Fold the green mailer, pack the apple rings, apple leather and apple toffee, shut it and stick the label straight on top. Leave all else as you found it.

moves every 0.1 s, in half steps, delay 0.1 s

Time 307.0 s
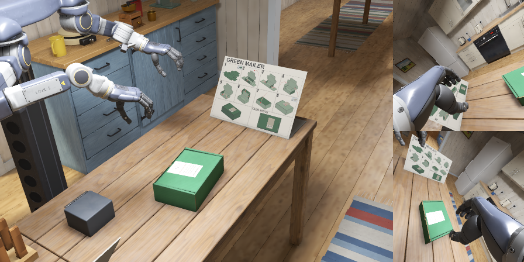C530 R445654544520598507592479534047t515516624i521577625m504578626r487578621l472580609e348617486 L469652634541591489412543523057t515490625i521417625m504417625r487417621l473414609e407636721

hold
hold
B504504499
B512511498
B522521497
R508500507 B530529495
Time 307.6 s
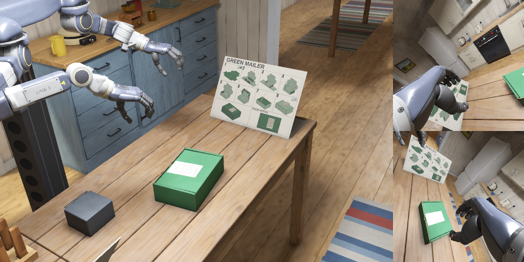C530 R447653545520598507592478534047t515516624i521577625m504578626r487578621l472580609e353617489 L471651635542590489413543524057t515490625i521417625m504417625r487417621l473414609e414636724

B537536494
B542540493
B545543493
B544542493
B541539493
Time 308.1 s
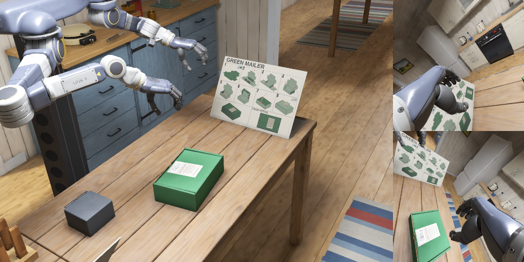C530 R474653558520598506593479531047t515516624i521577625m504578626r487578621l472580609e378617504 L500652647541591488413542525057t515490625i521417625m504417625r487417621l473414609e444636737

B537535494
B530529495
B521520496
B512511498
hold
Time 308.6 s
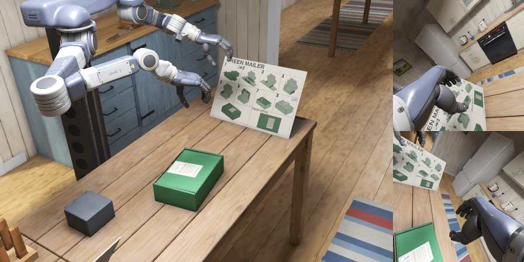C530 R494653567520598506593480530047t515516624i521577625m504578626r487578621l472580609e393617513 L521652656540591487414542527057t515490625i521417625m504417625r487417621l473414609e464636745

hold
hold
hold
hold
hold
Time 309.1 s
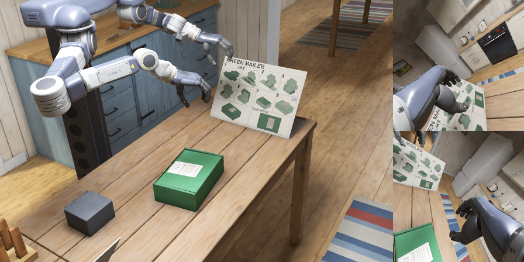C530 R492653566520598506593479530047t515516624i521577625m504578626r487578621l472580609e393617512 L520651655541590487414543527057t515490625i521417625m504417625r487417621l473414609e464636745

hold
hold
hold
hold
L530504525496484514500
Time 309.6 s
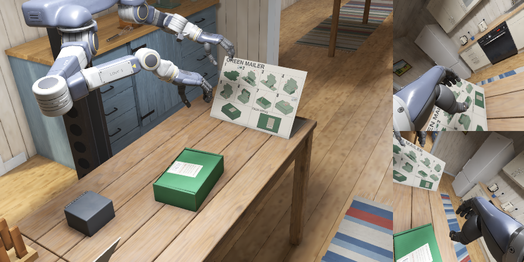C530 R493653567520598506593479530047t515516624i521577625m504578626r487578621l472580609e393617513 L521651655541590487414543527057t515490625i521417625m504417625r487417621l473414609e464636745

L562508550491468525500
L573510558490464531500e526484493
L571508559490462531500e531480490
L570508560491462530500e533482486
L569508558491462530500e535482485
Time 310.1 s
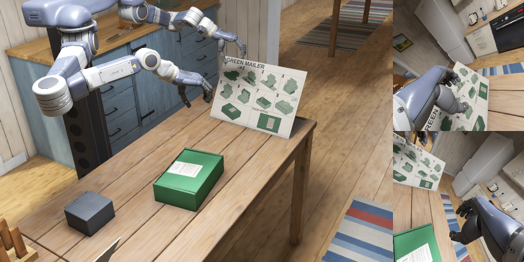C530 R493653567520598506593479530047t515516624i521577625m504578626r487578621l472580609e393617513 L537654668521597489402520497057t515490625i521417625m504417625r487417621l473414609e470632742

L569508558490462528500e538480481
L570508560490464528500e539478479
L571510562491464530500e541476475
L570510560491462530500e544472471
L570510560490462528500
